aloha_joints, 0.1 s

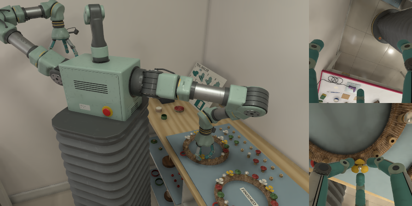R joints 63 91 -115 133 -148 63 0, 196 -421 879, 0 0 -100, -79 -61 0, 29, tips 0 -22 147, 19 11 147, -20 11 147. L joints 16 123 9 122 -87 115 -97, 264 399 1318, 0 0 -100, 0 -100 0, 142, tips 0 82 147, 71 -41 147, -71 -41 147. Torso joints 490. Base. Camera -695 -488 1657, 83 30 -48, 34 -94 -1
[0.280, 2.144, 0.152, 2.124, -1.521, 2.000, -1.694, 1.00, 0.000, 0.082, 0.147, 0.071, -0.041, 0.147, -0.071, -0.041, 0.147, 1.096, 1.590, -2.002, 2.313, -2.580, 1.107, 0.005, 0.20, 0.000, -0.022, 0.147, 0.019, 0.011, 0.147, -0.020, 0.011, 0.147, 0.490, 0.000, 0.000, 0.000]

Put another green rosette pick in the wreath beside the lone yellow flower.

[0.281, 2.144, 0.151, 2.124, -1.521, 2.001, -1.695, 1.00, 0.000, 0.082, 0.147, 0.071, -0.041, 0.147, -0.071, -0.041, 0.147, 1.122, 1.623, -1.960, 2.328, -2.523, 1.152, -0.079, 0.25, 0.000, -0.026, 0.147, 0.023, 0.013, 0.147, -0.023, 0.013, 0.147, 0.491, 0.000, 0.000, 0.000]
